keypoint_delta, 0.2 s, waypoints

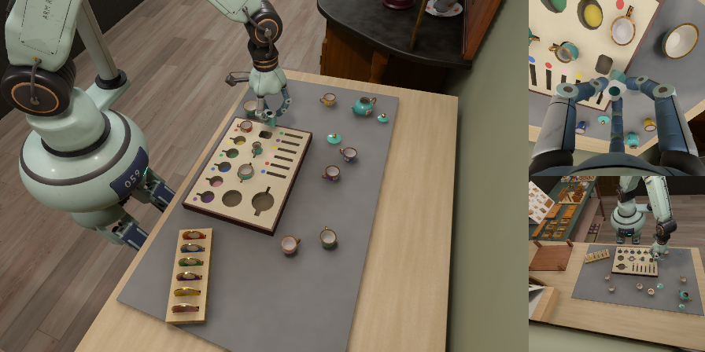R -34 586 651, 0 100 0, 47 0 88, 28, tips 0 -22 146, 19 11 146, -18 11 146. Base. Camera 682, -7 80 60, 100 8 0

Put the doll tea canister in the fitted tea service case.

R485513477507500512488500489t500511495i487492494m513492493 B499500500
